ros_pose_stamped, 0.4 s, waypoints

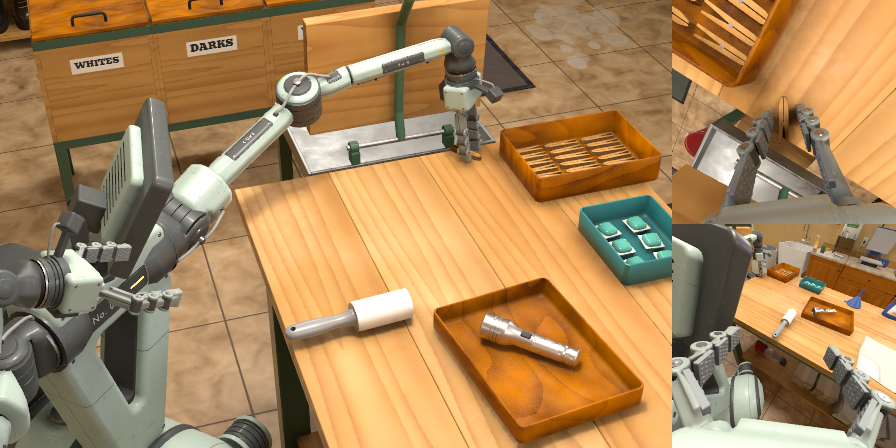R 296 -97 297, 29 86 -42, 94 -34 -5, 116. L 379 823 22, 12 5 -99, 1 -100 -5, 36. Camera 1123 -978 1205, -42 70 -58, 87 49 -4
right_pose: {position: {x: 0.2959, y: -0.0967, z: 0.2975}, orientation: {x: -0.696, y: -0.473, z: -0.430, w: 0.327}}
right_gripper: {position: 0.1160}
left_pose: {position: {x: 0.3790, y: 0.8233, z: 0.0224}, orientation: {x: -0.998, y: -0.006, z: -0.061, w: 0.027}}
left_gripper: {position: 0.0362}

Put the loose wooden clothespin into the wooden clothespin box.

left_pose: {position: {x: 0.3791, y: 0.8233, z: 0.0223}, orientation: {x: -0.998, y: -0.006, z: -0.061, w: 0.027}}
left_gripper: {position: 0.0001}
